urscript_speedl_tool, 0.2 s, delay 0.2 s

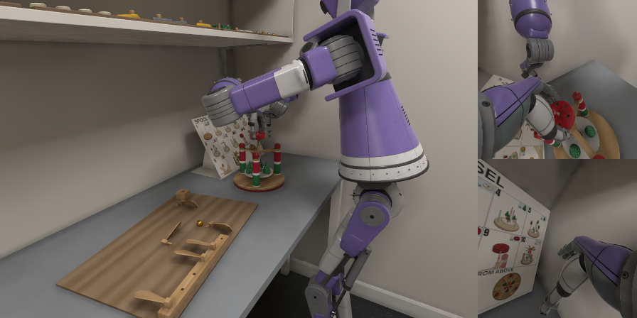R 133 329 1429, -5 91 42, -12 -42 90, 96, tips 15 -12 123, 21 106 124, 4 106 125, -13 107 122. L 68 284 1125, 13 99 -4, -48 2 -88, 58, tips 15 -10 124, 24 -82 125, 6 -83 125, -10 -43 56. Base. Camera 501, -1 33 94, 100 4 0

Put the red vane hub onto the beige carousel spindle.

speedl(in_tool([0.000, 0.000, 0.000, 0.00, 0.00, 0.00]), a=5) # right
rq_move(0) # right
set_thumb([0.000, 0.000, 0.000]) # right
set_index([0.000, 0.000, 0.000]) # right
set_middle([0.000, 0.000, 0.000]) # right
set_ring([0.000, 0.000, 0.000]) # right
speedl(in_tool([-0.005, 0.000, 0.050, 0.00, 0.00, 0.00]), a=5) # left
rq_move(142) # left
set_thumb([0.000, 0.000, 0.000]) # left
set_index([0.000, 0.000, 0.000]) # left
set_middle([0.000, 0.000, 0.000]) # left
set_ring([0.000, 0.000, 0.000]) # left
set_base([0.000, 0.000, 0.00])
